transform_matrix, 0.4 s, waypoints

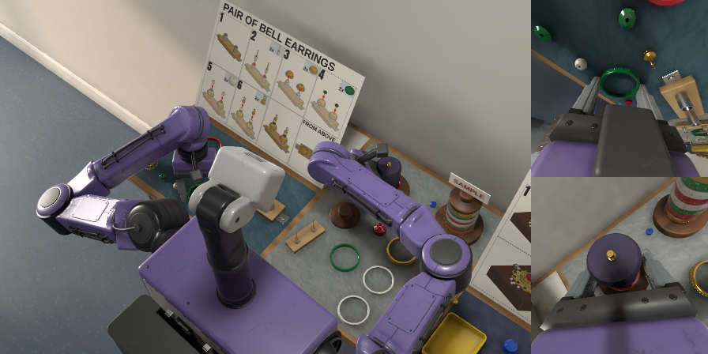R 548 35 50, 63 -32 -71, -46 -89 0, 80. L 249 355 17, -19 -18 -97, 68 -73 0, 67. Base. Camera -253 -454 1445, 37 42 -83, 68 -73 -7
right matrix: 0.629 -0.457 0.629 0.548 -0.322 -0.889 -0.324 0.035 0.708 0.001 -0.707 0.050; gripper: 0.080
left matrix: 0.707 0.681 -0.189 0.249 0.658 -0.732 -0.178 0.355 -0.260 0.001 -0.966 0.017; gripper: 0.067
base: 0.000 0.000 0.000

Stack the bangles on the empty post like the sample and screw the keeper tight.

right matrix: 0.617 -0.536 0.576 0.540 -0.394 -0.844 -0.364 0.030 0.681 -0.002 -0.732 0.138
left matrix: 0.707 0.681 -0.189 0.248 0.658 -0.732 -0.178 0.355 -0.260 0.001 -0.966 0.017; gripper: 0.062
